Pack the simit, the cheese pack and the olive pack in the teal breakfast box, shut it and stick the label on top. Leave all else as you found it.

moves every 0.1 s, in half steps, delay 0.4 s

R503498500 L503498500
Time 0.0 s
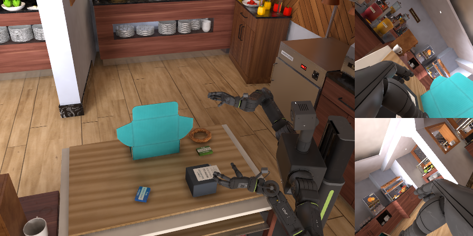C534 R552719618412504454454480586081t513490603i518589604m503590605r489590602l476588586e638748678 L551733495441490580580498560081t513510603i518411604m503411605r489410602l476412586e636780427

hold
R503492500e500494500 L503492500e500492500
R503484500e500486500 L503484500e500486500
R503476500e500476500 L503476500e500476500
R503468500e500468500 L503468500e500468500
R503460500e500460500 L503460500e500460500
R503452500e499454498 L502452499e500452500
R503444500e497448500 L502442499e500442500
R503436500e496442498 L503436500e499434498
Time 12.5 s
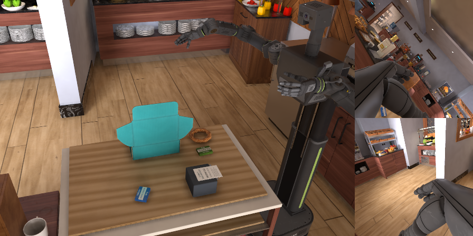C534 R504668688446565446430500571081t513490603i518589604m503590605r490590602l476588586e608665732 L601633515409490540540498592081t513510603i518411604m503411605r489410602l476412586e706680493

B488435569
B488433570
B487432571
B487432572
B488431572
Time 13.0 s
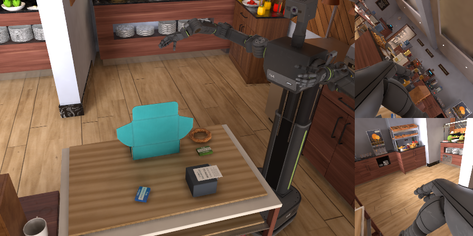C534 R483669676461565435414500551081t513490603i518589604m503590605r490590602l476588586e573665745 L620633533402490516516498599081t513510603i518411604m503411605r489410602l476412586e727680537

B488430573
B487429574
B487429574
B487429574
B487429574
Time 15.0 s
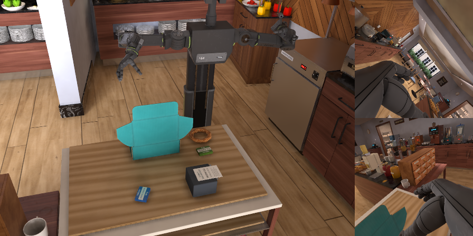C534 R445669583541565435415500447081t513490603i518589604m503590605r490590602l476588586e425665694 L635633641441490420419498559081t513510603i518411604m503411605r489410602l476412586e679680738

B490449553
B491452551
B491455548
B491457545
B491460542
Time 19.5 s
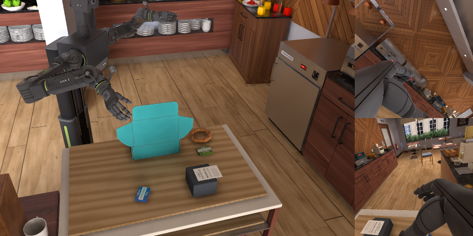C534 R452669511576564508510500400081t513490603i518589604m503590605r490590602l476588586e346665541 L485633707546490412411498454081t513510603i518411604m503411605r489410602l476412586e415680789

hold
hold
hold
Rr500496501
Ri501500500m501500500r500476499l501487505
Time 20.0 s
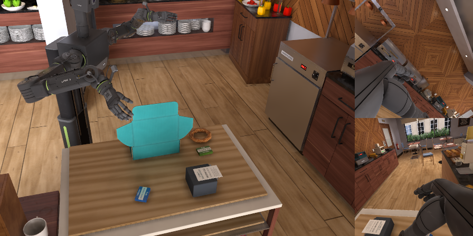C534 R453669512576565508510500401081t513490603i518589604m503590605r490590602l476588586e345665540 L486633708546490412411498454081t513510603i518411604m503411605r489410602l476412586e413680789

Ri502500500r501449481l504461502
Rm502500500r502450459l506447481
Rr502470459l504460462
Rr501492474l503484464
Rl501498482
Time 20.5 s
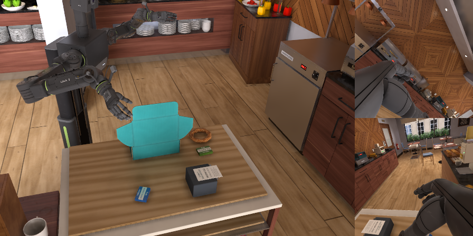C534 R453669512576565508510500401081t513490603i518589604m504590605r489574603l477580589e345665540 L485633708546490412411498454081t513510603i518411604m503411605r489410602l476412586e413680789

Rl500501494
Rr501500498
Rl500500498 Lr500504501
Rr500501497 Li501500500m501500500r500524499l501513505
Li502500500r501551481l504539502
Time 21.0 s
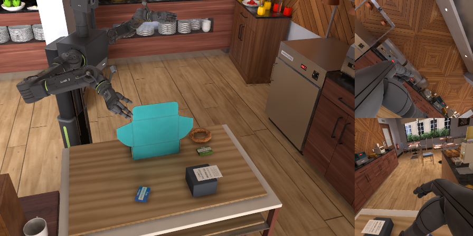C534 R453669512576565508510500401081t513489603i520589604m505590605r491533559l482532552e345665540 L485633708546490412411498454081t513510603i518411604m503411605r489410602l476412586e413680789

Lm502500500r502550460l506553481
Lr503529457l505540461
Lr502508474l503517465
Lr500501492
Lr500500498l500498495
R496506498 L500510503501500502500t500496501i500507501m500504500r500499497l500499497
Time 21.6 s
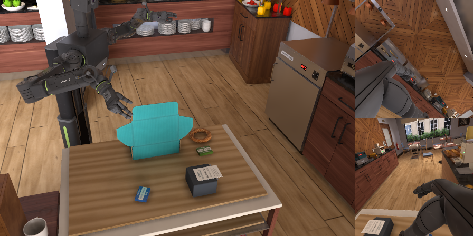C534 R453669512576565508510500401081t513489603i520589604m505590605r492534556l482532550e345665540 L485633708546490412411498454081t513510603i519411604m504411605r490459585l479451587e413680789

R492526489500502500500 L503534508508498504500t500490501i500513501m500510500
R484552479498506501500 L509568516514498509500t500489501i500514501m500512500r500500498
R478580467498510501500 L514600522521496514500t500487500i500511500m500512500
R472602459497512500500 L518624527526494518500t500488500i500509500m500512500e470578487
R470614453497512500500 L519638528529494518500t500494500i500504500m500505500e458570491
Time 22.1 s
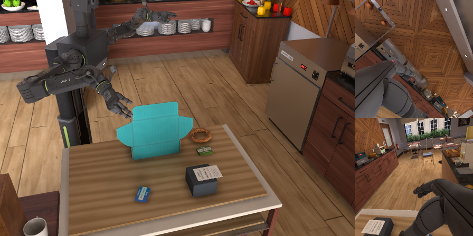C534 R453669512576565508510500401081t513489603i520589604m505590605r491534555l482532550e345665540 L485633708546490412411498454081t513510603i520413605m505411605r492466558l482467551e413680789

R467620452498512501500 L519644528530494520500t500494500i500503500m500505500e454558492
R466622451498512501500 L519646528530494520500t500494500i500502500r500500499e452548493
R468624451498514501500 L522646529531494522500t500499500i500501500m500501500e458532497
R471624452497514502500 L522646529531494522500t500496500i500503500m500503500e463524498
R479626458497514502500 L522646529531492522500t500501500i500501500m500502500e470516500
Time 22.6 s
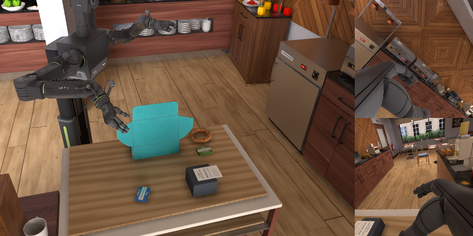C534 R449684505576565503504499400081t513489603i520589604m505590605r491534555l482532550e340663541 L489653712549506413413497451050t513492605i520431606m505429605r492466556l482467550e409694787

R491628464497514502500 L520646530531492522500e477512500
R504630472497514500500 L520646530531494522500i500499500e484506499
R518630481497514500500 L522646529530494520500r500500501e494504499
R530628490497514500500 L520646527530494520500e503502498
R536622498497514502500 L520642527530494520500
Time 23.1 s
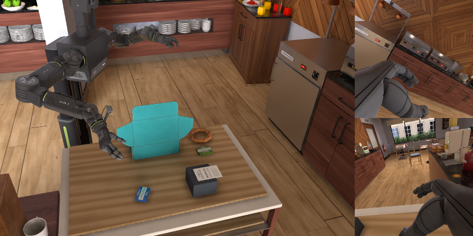C534 R444710495576565495495498400081t513489603i520589604m505590605r491534555l482532550e341665541 L494684717550530419416496447043t513488605i520433606m505432605r492466555l482467550e400701786

R538608501497512502500 L519630526529494518500
R531588502498510501500 L514608522524494515500
R522562503497508500500 L509578516517496512500
R511534502 L503544510
hold
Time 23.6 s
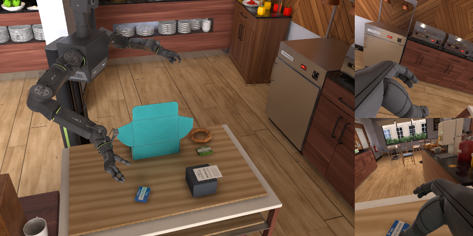C534 R447736490575565487487496401081t513489603i520589604m505590605r491534555l482532550e354676539 L498714723547553430419496442044t513489605i520433606m505433605r492466556l482467550e399703785

L498506504
hold
hold
hold
hold
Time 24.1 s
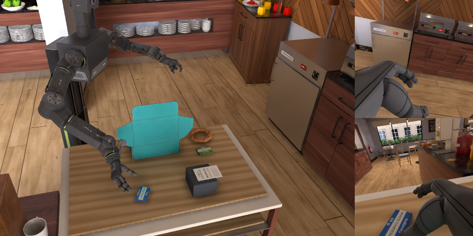C534 R452748490574565483482495402081t513489603i520589604m505590605r491534555l482532550e362684539 L501729726544564437420496440044t513489605i520433606m505433605r492466556l482467550e401705784

hold
L497498502
hold
L497498502
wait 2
R509512498
R519526498
R529538496
R532544493
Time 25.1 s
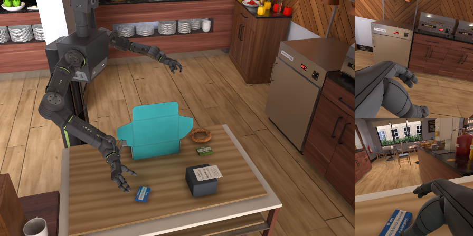C534 R452748490574566483482495402081t513489603i520589604m505590605r491534555l482532550e362684539 L501729726544564437420496440044t513489605i520433606m505433605r492466556l482467550e401705784

R534546492e544550519
R532548493e544556522
R529544496e541556524
R525540496e536552525
R516526498500502500500e526536518
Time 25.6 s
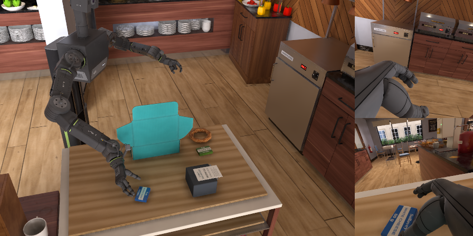C534 R457755489574565483482495402081t513489603i520589604m505590605r491534555l482532550e367689540 L501729726544564437420496440044t513489605i520433606m505433605r492466556l482467550e401705784

hold
hold
hold
hold
Rt500503501i500494501m500497500
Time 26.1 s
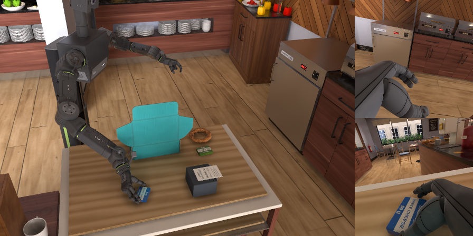C534 R463762488574566483482495402081t513489603i520589604m505590605r491534555l482532550e375698545 L501730726544564437420496440044t513489605i520433606m505433605r492466556l482467550e401705784

Rt500505501i500492501m500495500
Ri500493501m500495500
Rt500505500i500495500m500495500
Rt500506500i500501500m500495500
R498498501t500506500i500501500m500495500
Rt500500501m500495500
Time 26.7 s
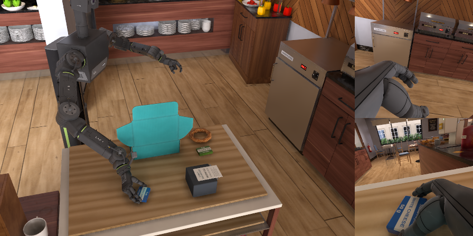C534 R463763487573566482481495402079t513493604i520583605m505586605r491534555l482532550e375699545 L501729726544564437420496440044t513489605i520433606m505433605r492466556l482467550e401705784

Rt500505501i500497500m500498500
Rt500512501i500494501m500495500r500500498l500501498
Rt500519501i500492501m500493500l501500498
R498496501i499492501m500492500r500500497l501500498
R497476500i499492501m500491500l501501498
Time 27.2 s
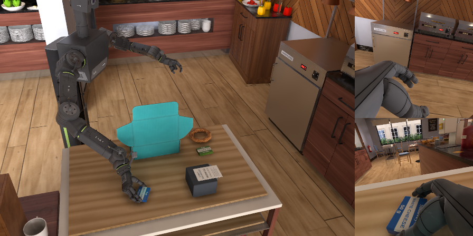C534 R463763487573566482481495402074t513496604i520582605m505581605r491534555l482532550e375699545 L501729726544564437420496440044t513489605i520433606m505433605r492466556l482467550e401705784

R497452500r500500498l501500498e477482490
R490428503500498500500i499496501m500489500r500500498l500500498
R478412511500496500500t501515500i499499500r500500498l500500498
R455402524502490499500 L497498502
R433402538502486499500m501488500r500500498l500501498
R416406548500482500500
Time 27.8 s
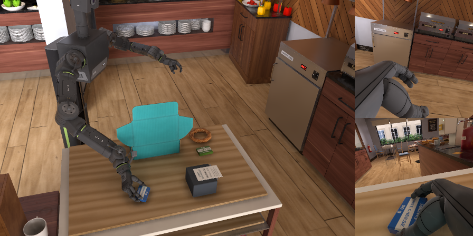C534 R463760487573566482481495402067t512500605i520576606m505583605r492534552l483533547e374698544 L501730726544564437420496440044t513489605i520433606m505433605r492466556l482467550e401705784

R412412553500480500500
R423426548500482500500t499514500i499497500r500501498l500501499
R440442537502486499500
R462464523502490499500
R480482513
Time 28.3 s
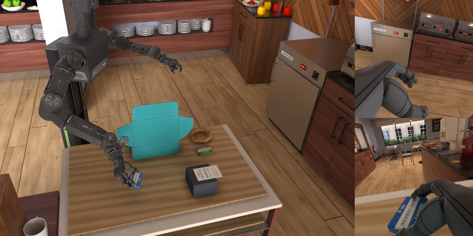C534 R454742492574565487487495401067t513501605i520577606m504583605r492533549l482534544e359684539 L501729726544564437420496440044t513489605i520433606m505433605r492466556l482467550e401705784

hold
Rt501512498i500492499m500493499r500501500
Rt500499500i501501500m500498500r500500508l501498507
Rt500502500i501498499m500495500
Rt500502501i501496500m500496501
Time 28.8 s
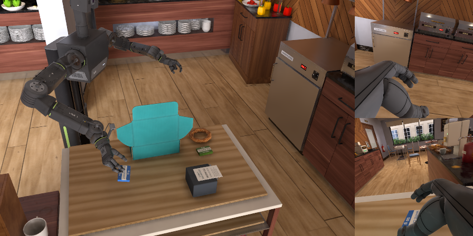C534 R443731499576565493495495400051t512510605i519574606m505574605r492534548l482535543e347669539 L501729726544564437420496440044t513489605i520433606m505433605r492466556l482467550e401705784

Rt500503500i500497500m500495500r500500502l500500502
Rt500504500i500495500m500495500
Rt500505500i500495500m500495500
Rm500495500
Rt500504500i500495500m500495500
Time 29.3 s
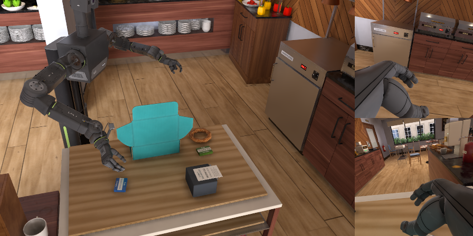C534 R443731499576565494496495400039t513517605i520570605m505566605r492534555l483533550e347669539 L501729726544564437420496440044t513489605i520433606m505433605r492466556l482467550e401705784

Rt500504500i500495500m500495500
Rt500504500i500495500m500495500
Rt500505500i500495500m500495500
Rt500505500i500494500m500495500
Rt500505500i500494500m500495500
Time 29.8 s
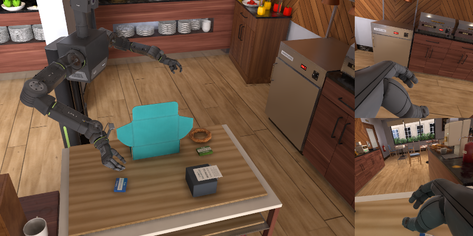C534 R443731499576565494496495400025t513523605i520563605m505559605r492534555l482533550e347669539 L501729726544564437420496440044t513489605i520433606m505433605r492466556l482467550e401705784

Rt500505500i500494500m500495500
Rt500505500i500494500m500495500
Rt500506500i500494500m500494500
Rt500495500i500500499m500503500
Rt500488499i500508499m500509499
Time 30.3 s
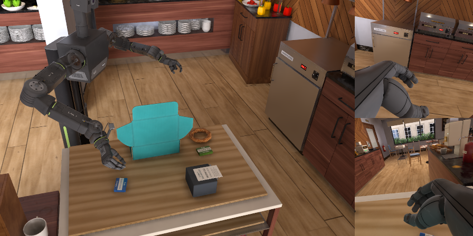C534 R443731499576565494496495400010t513530605i520554606m505551606r492534555l482533550e347669539 L501729726544564437420496440044t513489605i520433606m505433605r492466556l482467550e401705784

Rt500482499i500514500m500517500
Rt500485500i500516501m500518500
Rt500481500i500515501m500519500
Rt500482500i500518500m500514500
Rt500480500i500518500m500517500
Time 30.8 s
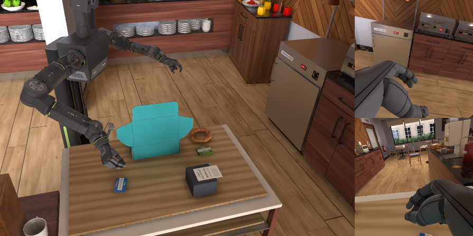C534 R443731499576565494496495400008t513530605i520551605m505550605r492534555l482533550e347669539 L501729726544564437420496440044t513489605i520433606m505433605r492466556l482467550e401705784

Rt500482499i500516499m500517500
Rt500488498m500514500
Rt500493498i500505498
Ri500503499
R494502502t500499500
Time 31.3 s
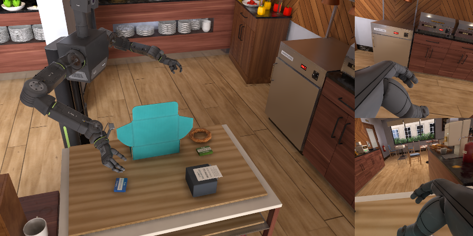C534 R443731499576565494496495400062t513502605i520578606m505576606r492534555l482533550e347669539 L501729726544564437420496440044t513489605i520433606m505433605r492466556l482467550e401705784

R478518504500500507500i500501500
R460536507500500517500
R440556510499500526500
R431568512500500530500
R434564512500498527500
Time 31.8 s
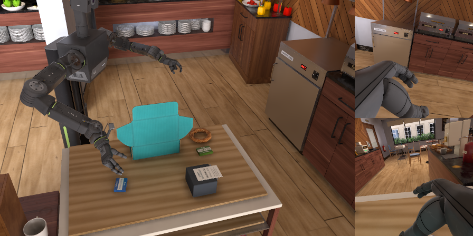C534 R443731499576565494496495400081t513489603i520589604m505590606r492534555l482533550e347669539 L501729726544564437420496440044t513489605i520433606m505433605r492466556l482467550e401705784

R447550510501498522500
R466530505501500514500
hold
hold
hold
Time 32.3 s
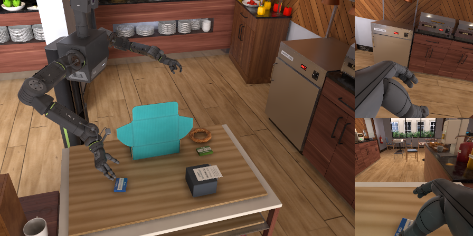C534 R432742501565576494497495400081t513490603i520589604m505590606r492534555l482533550e345667540 L501729726544564437420496440044t513489605i520433606m505433605r492466556l482467550e401705784

hold
R500502503
R506514501
R513530500500498500500
R520544500
